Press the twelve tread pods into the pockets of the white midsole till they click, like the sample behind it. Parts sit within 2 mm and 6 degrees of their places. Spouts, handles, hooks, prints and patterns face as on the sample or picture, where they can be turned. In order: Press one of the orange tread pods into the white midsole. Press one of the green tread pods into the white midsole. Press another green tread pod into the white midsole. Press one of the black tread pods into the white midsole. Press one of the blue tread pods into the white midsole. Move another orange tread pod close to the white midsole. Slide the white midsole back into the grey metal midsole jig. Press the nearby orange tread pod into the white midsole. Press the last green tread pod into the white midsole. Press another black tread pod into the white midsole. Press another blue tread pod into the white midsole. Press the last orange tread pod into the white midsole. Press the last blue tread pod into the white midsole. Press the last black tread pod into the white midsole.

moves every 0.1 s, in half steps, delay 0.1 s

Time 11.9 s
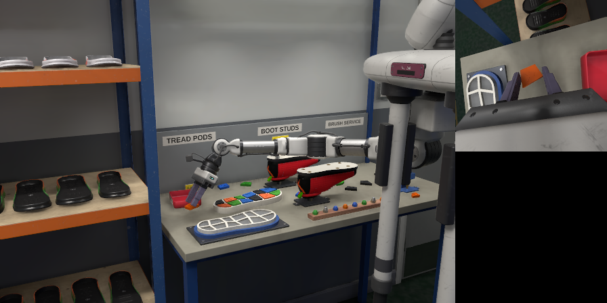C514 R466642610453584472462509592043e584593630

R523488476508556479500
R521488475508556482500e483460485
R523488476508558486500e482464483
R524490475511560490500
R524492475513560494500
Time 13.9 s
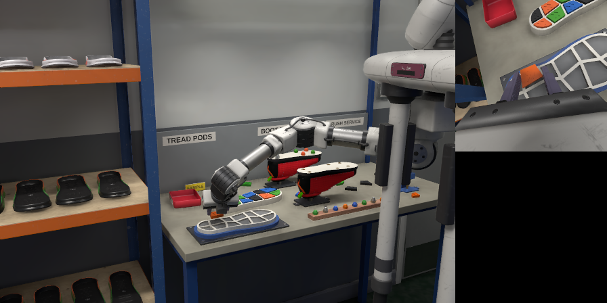C514 R491641586488570570599500517043e564576601

hold
hold
hold
R501508498
R500514496500502500500
R499518497
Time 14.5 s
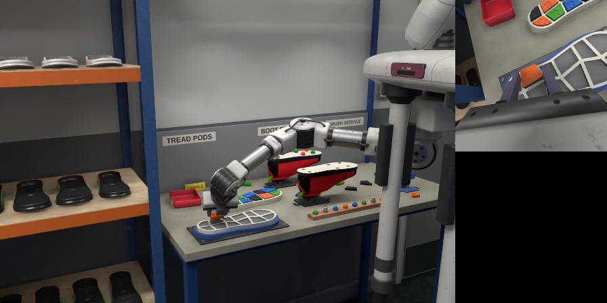C514 R491643586488571570599500517044e563577601

R498516499
R500514500
R500512500
R500514500
R500518500
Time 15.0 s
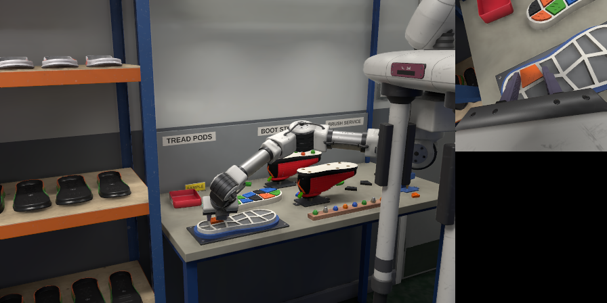C514 R491646586489571570599500516044e563579600

R500526500
R500528500
R500534500
R500538500
R500540500
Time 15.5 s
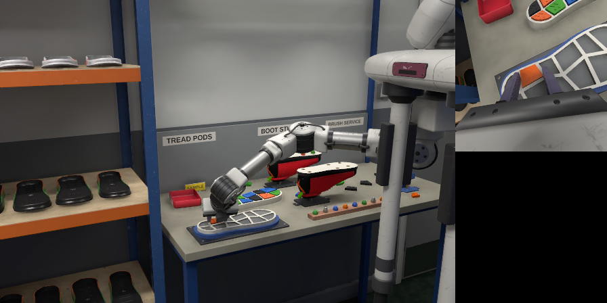C514 R491647586488569572599500516044e562580599

R500540500494500499510
hold
hold
hold
hold
hold
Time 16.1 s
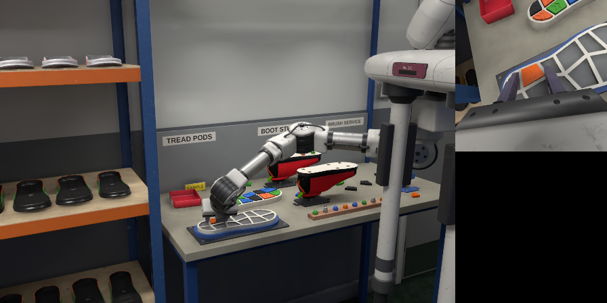C514 R490647585488568572599500516054e562580598

hold
hold
R505520503
R506504501
R506490501
